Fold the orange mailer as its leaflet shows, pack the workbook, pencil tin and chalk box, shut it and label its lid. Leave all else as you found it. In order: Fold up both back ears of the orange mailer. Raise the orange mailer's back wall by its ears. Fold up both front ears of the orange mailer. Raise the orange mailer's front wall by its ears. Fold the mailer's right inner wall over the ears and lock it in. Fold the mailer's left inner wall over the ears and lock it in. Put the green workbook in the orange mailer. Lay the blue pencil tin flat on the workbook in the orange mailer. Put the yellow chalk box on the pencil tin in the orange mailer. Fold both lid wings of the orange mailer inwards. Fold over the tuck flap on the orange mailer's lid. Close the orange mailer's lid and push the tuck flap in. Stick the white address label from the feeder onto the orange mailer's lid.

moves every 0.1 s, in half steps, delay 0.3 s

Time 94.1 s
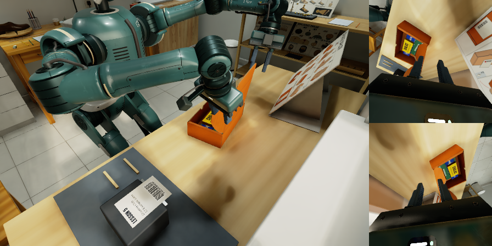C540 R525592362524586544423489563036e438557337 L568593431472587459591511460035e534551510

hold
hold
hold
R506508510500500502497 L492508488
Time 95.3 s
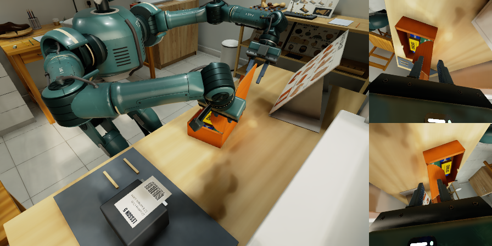C540 R529596371523582553415490553033e442561338 L561598422463582456584510447035e535556506

R519502536500500500486 L475500466498500500481
R516502524 L486502474
R514504512502500498492 L496504482500500502493
R510504504 L502504490
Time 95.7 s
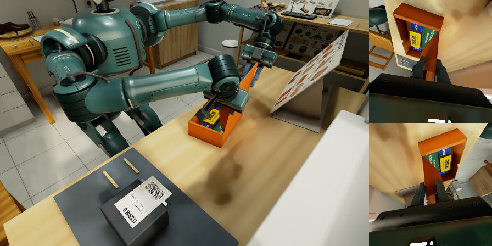C540 R534596381523582552416490553020e447560342 L555598414463582456585509447019e535554503

R506502500
hold
R500500498500500500517 L502500500498500500517
R494500496 L502500506
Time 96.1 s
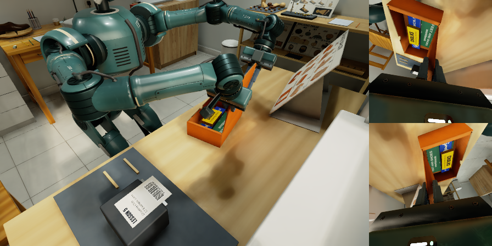C540 R536596382524581553415490552013e449560343 L554598412463582456584510447013e535554500

R488498492500502500523 L502498516500500498523
R482498482 L510498526
R478496468500500500510 L520498532500500500509
R477498456 L531498540
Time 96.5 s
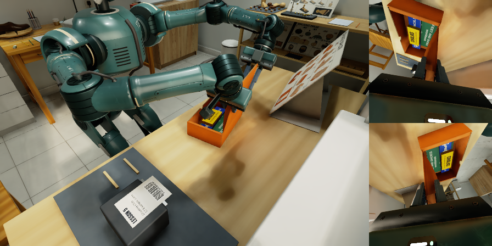C540 R535596381524581553416490553030e448560342 L555598413463582456584510447031e535554502

R479492450498500502500 L537492547502500500508
R497464462486500506500 L539472549516502496500
R518434480472498510500 L537452549530502490500
R534432509464498515500e565424561 L525450544534504481500
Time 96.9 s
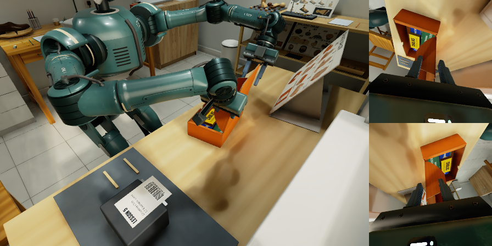C540 R530596374524582553416490553040e444561339 L560597420463582456584510447044e535555505

R540450531460498517500 L515460536532504474500
R543466551458498515500 L508464532530502468500
R543480563460498515500 L504468530529502466500e482444506
R545486569460498515500 L500466530529502466500
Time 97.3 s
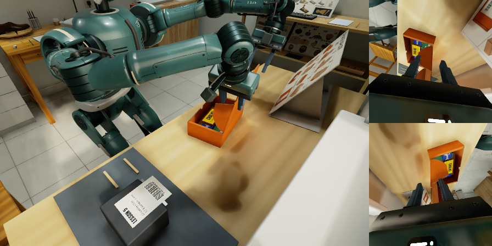C540 R535584372516592535416494553040e451551346 L566588430471592474584512448048e533548502

R543488565462498513500 L498468526526502470500
R525494540476500508500 L498480516516502480500
R508498514 L500492506
hold
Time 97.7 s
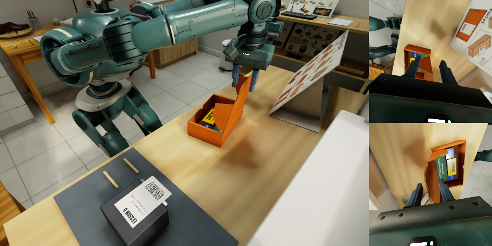C540 R545579387502600503415501553040e471540376 L567580438497600497585501448048e528534502

hold
R496502508500498500460
R488502512
R480500514
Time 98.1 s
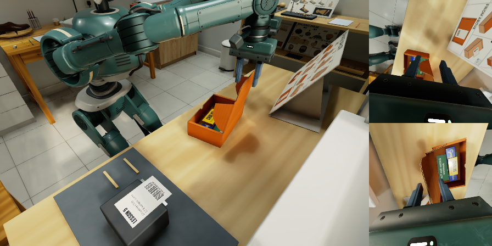C540 R546579389501600499415502553040e473540379 L567579438500600500585500447048e528533503

R474498516500500498500
R474500516490500484500
R478504514480500470500
R480508512475500458500
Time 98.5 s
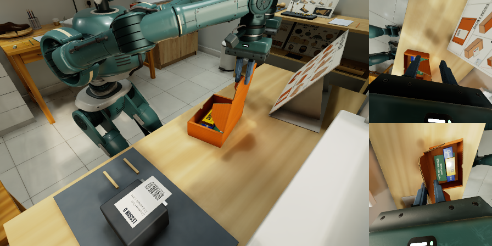C540 R542579392502600498415503552009e470538374 L567579438500600500585500447048e528533503

R484510510471500450500
R486516510465500443500 L486502478
R486520508459500435500 L463500439
R486524508459500433500 L445500413
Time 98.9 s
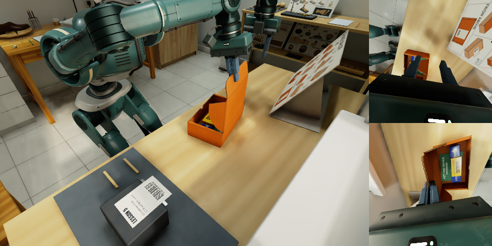C540 R538579395532593480421538549003e458531363 L567579438500600500585500447048e528533503

R488526506459498435500 L441500405
R492526504461498439500 L441502405
R494524502465500443500 L441500407
R496516504475500458514e543518543 L447516415e471504428
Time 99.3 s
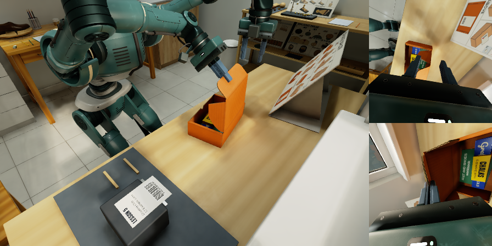C540 R534582397571555456454584529003e455525364 L556579422500600500585500447048e526532491

R496508504488500482500 L457544431500500500500
R482498502502500506519 L473550456
R458492501516502526500 L490530482
R442494487523502538505 L496520496500500500492
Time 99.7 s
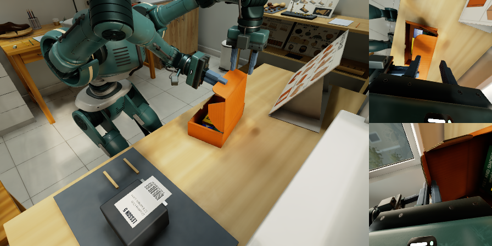C540 R533585397583520449483598511017e462528372 L545583404500600500585500447048e520534475

R439506461527500544500 L494524502
R441514443527500546500 L490528506498500500488
R443516439527500546500 L484530508
R445518441527500544500e413514437 L480530514498500498500
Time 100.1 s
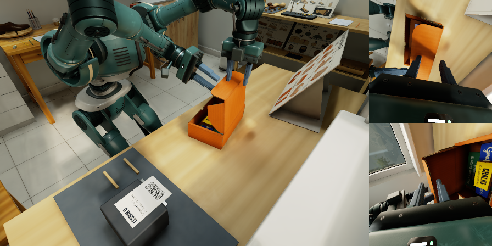C540 R522585394575548454459588525030e450524360 L543588402500600501585500447041e521536474

R445520435527502544500e419520445 L474532518496500496500
R447524433529500546500e431530451 L470532520494498490500
R451526429529500546500 L470534520492498486500
R453526427527500546500 L470534520490500484500
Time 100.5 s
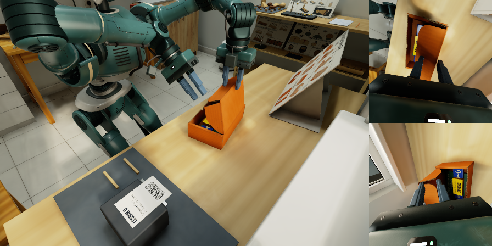C540 R509588381553578467434562541030e430527345 L538593405501600499585498447034e523535480

R455528425527500546500 L472538520488500484500
R467520443521500536500 L474542518488500482500
R482512472 L478544518488500478500
L482542516486500478500
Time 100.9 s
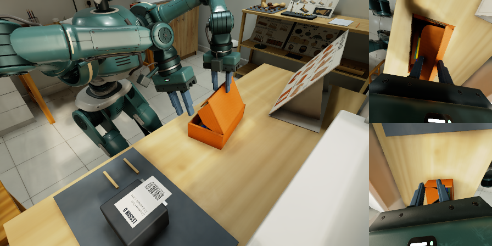C540 R499594365523597487418526551030e420535337 L531600409513599492584484448035e524531488

L482540516484500478500
L486536514486500480500
R502500500500500500500 L486532512490500484500e488486492
L488526510492500488500
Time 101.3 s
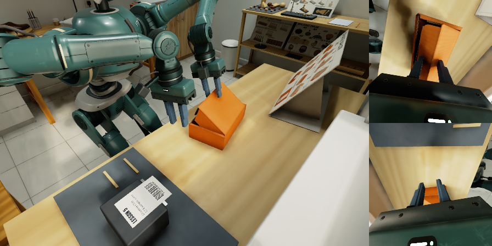C540 R496595362515598491416517552030e419537337 L527607412528594483580467450036e523528490

L486528510496500492500
L484532512502500500510
L480536516510500512500
L482528514512500518511
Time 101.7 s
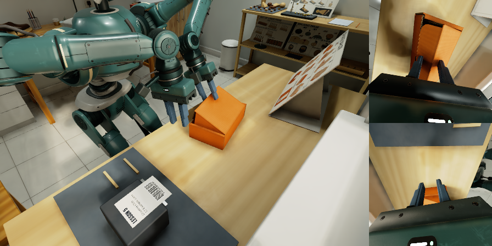C540 R496595362515598491416518552030e419537337 L525611413542587474574450455039e521524490

L482514510512500520500
L486518508512500522500
L490524506514500524500
L494526504514500520500
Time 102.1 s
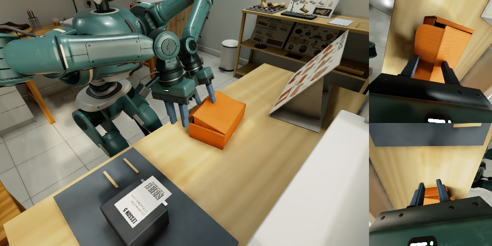C540 R496595362515598491416517552030e419537337 L521617416535591479578459452060e522527489

L496524502510500514500
R500500500 L498520502504500508500
hold
L500518502
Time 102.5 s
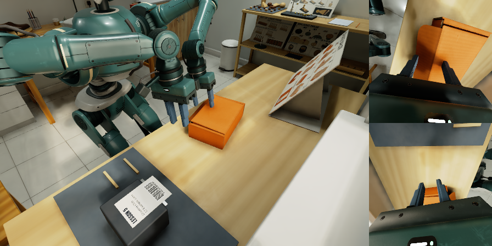C540 R496595362515598491416518552030e419537337 L519621417520597488583476449060e525532489

hold
hold
hold
hold
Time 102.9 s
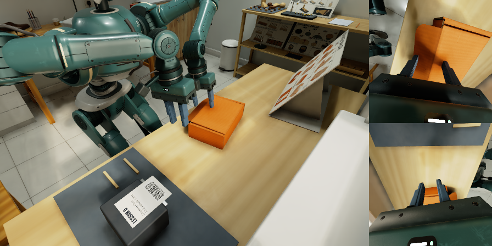C540 R496595362515598491416518552030e419537337 L519621417520597488583477449060e525533489

R504502498
hold
R504502498
hold
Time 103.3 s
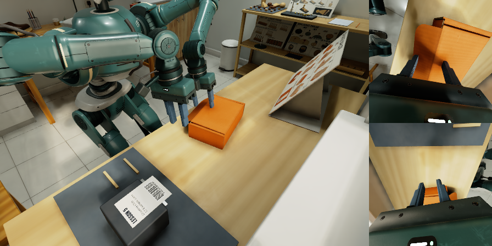C540 R496595362515598491416518552030e419537337 L519621417520597487583476449060e525533489

hold
R532504494502526502540
R562508493506552502500
R574512493508562502500e576486531
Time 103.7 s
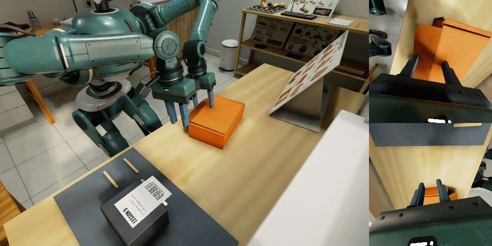C540 R497595362515598491416518552030e420537337 L519621417520597487583476449060e525533489

R572512493508564502500 L498518502
R572510495506564502500
R572512499506562502500
R572514513506560500500 L498518502504502506500
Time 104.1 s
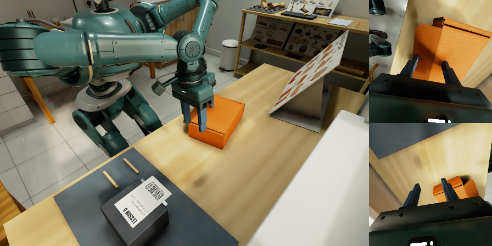C540 R511597360509599491446512583062e435535343 L519621417520597488583476449060e525533489

R572516527506558500500
R569520549506552500500
R567524565506548500500
R567526575504548500500
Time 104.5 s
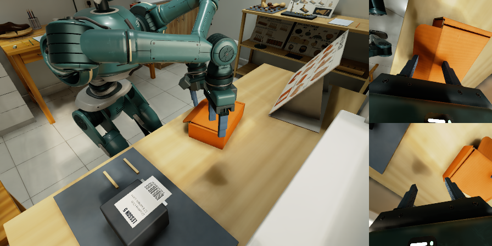C540 R525599362504600493484508598070e447536349 L519621417520597488583477449060e525533489

R567526575504548500500
R565528575506548500500
R561534573506548500500
R549552563504534500500
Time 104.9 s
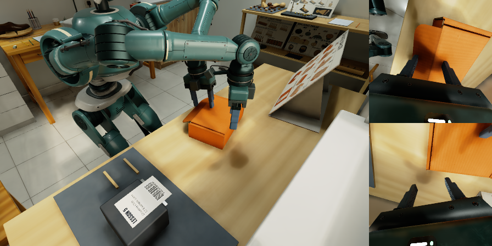C540 R541605379501600497526503596070e467543367 L519621417520597488583477449060e525533489

R533572551502518500500
R513576534500508500500
R496566522
R490546514e496502492
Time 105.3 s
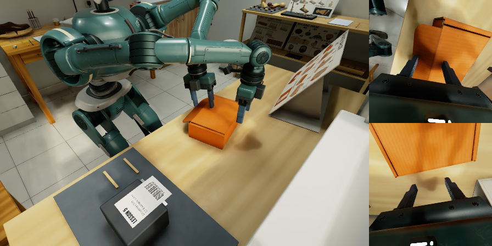C540 R551613392500600500550500587070e476551380 L519621417520597488583477449060e525533489

R492524508
R496508504
hold
hold
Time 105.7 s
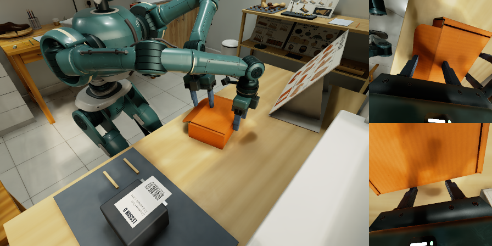C540 R550626397500600500552500586070e478557382 L519621417520597488583477449060e525533489

hold
L498510496496498496500
L496504492490498486479
R500502498 L496502492488500480500e480476484
L500502496488500478500e480476484
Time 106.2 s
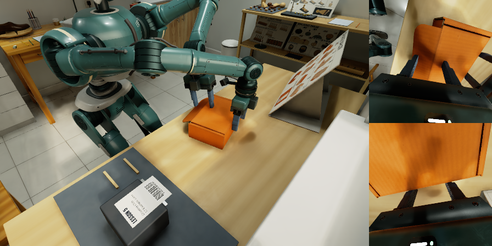C540 R550626397500600500551500586070e478556382 L519621417520597487583476449060e525532488

R500500500 L500504500488500480500
L500504502488500482500
L502504500488500482500
L506502498490500484500
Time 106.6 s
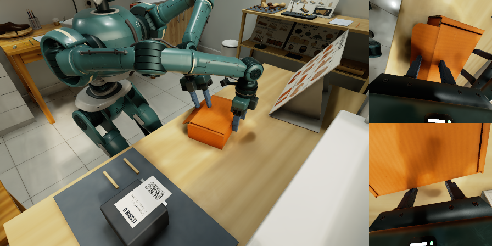C540 R550626397500600500551500586070e478556381 L519621415536591479578458453040e521528485

L510496496492500488500
L512492494494500492500
L510484492
L510478492500500502500e494484508
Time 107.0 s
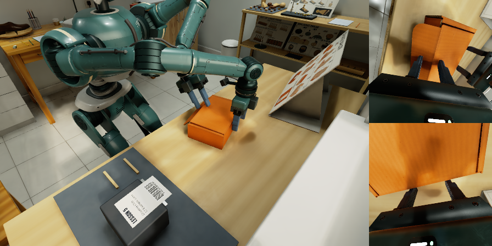C540 R550626397500600500551500586070e478556382 L519621415546584472572446457039e520527483

L512474492506500508500
L512472492508500512500
L512470492506500512500
L512468490506500512500
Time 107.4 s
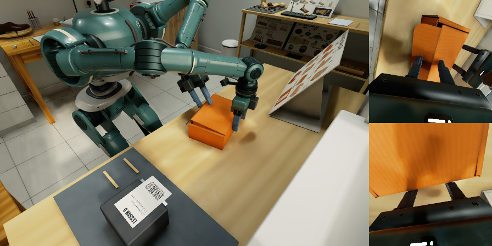C540 R550626397500600500551500586070e478556382 L521617414547584472572445457040e519524485

L514468490506500510500
L514472490504500506490
L510486492
L508498494
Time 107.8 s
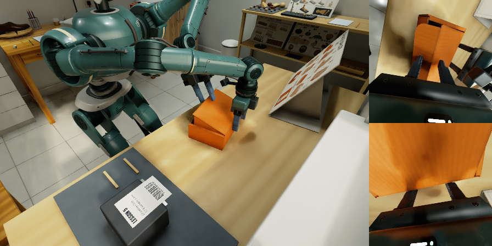C540 R550626397500600500551500586070e478556382 L523611413538590478577456454040e519523489

L508504494498500500500
L512508492
L512508492500500502500
L510506494
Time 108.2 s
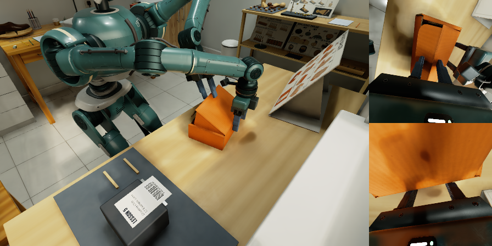C540 R550626397500600499551500586070e478556382 L524608412536591479578458453032e520523489

L508504494
hold
L506500496
hold
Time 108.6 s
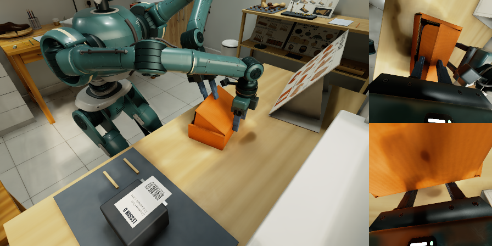C540 R550626397500600500551500586070e478556382 L526609412535592480579460453031e520525489

R500500500500500500500 L500500500500500500500
hold
hold
hold
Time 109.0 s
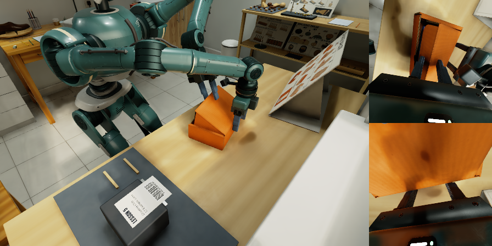C540 R550626397500600500551500586070e478556382 L526610411534592480579460453031e521525489

hold
L508502494
L514504492
L514506492498500498500
L510510494496498496500
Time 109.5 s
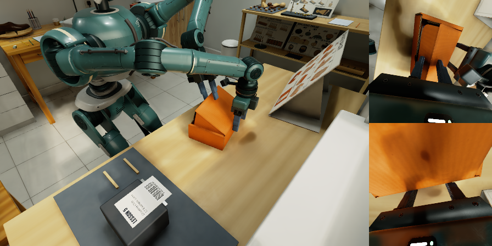C540 R550626396500600499551500586070e478556382 L525610411534592480579461453031e521525489

L506514498494498492500
L502516500492500488500
L498516502492500488500
L494516502494500492516
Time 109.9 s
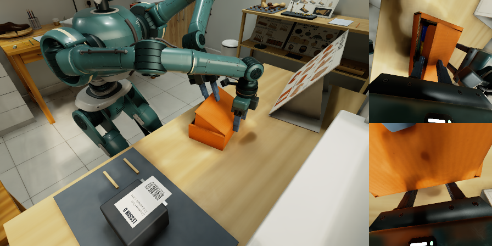C540 R550626396500600499551500586070e478556382 L527612411536591479578458454031e521526488

L490516506500500500500
L486516508506500510524
L484516510510500516500
R500500500 L482516510512500518500
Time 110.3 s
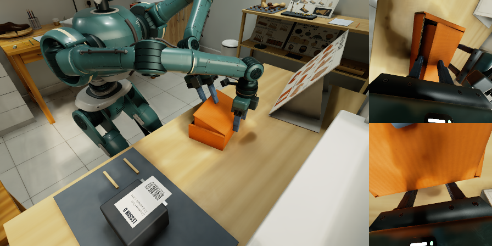C540 R550626396500600499551500586070e478556382 L525615412540589476576454455045e520525487

R504496498 L486518508512500520500
R508490494 L490522506514500522500
R510486494 L496524504510500518500e510522492
R510486494 L498524502506500510500
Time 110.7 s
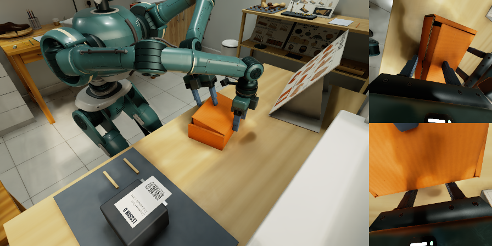C540 R550626397500600499551500586070e478556382 L522618414529594483581466452061e522528487

L498514500504500504500
L500506500
hold
hold
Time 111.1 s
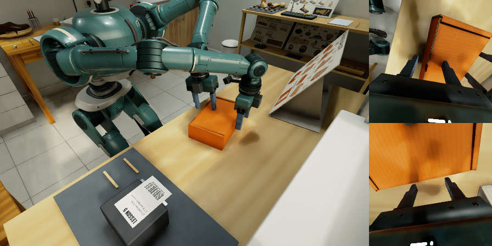C540 R552623395500600500551500586070e479557384 L521622414519597489584478450061e524532486

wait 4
R500468494502500498460 L506476506494474502469
R500442488508498496500 L514450512486450504500
R500444490526494484500 L530448526484440504500
R500464498544488473500 L543466541484440504500
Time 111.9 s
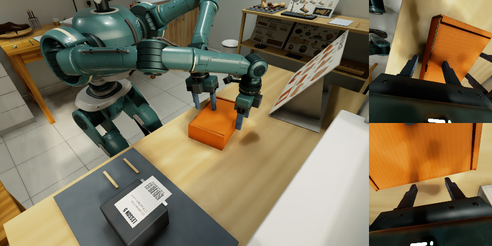C540 R552621395500600500551500586065e478555383 L521621415519597489588478457057e524531486

R498474498553490465500 L553478549484440502500
R494474504555496463500 L557484553486440502500e497484556
R494472508553504461500 L559488555486440504500e499490556
R496472508551512459500 L561488557486440502500e509510566
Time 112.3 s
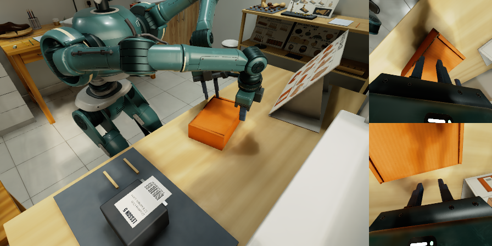C540 R552611394518594528543467584030e469552365 L530612423523596486597477504029e524526499

R496472506551514459500 L561486557484440502500e517530572
R494470504551516459500 L561488559484440502500e513532568
R492468498549520461500 L559488557486442502500e505522558
R488470490545526463500 L559488557486440502500e505528556
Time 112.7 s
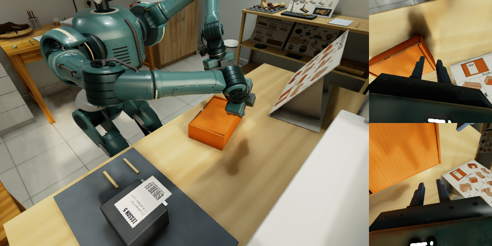C540 R551605395546568558530427561030e453561346 L544609435528595486585482549029e526528513

R488470480538538469500 L561488557486440502500e501526552
R488472472536548473500 L561488557486440502500
R485472464534550475500 L561486557486440502500
R483476458532550478500 L555486553486446502500e499524538
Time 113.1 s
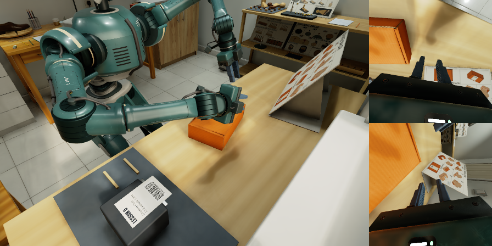C540 R549598393573531561516406529030e437574336 L557607448532594489555491583029e527534526

R479484454528554484500e470488490 L533494535492466502500e502524526
R475490450524560494500e482472492
R467498439518562502500e492468496
R461506435514564510500e496470496 L500498498
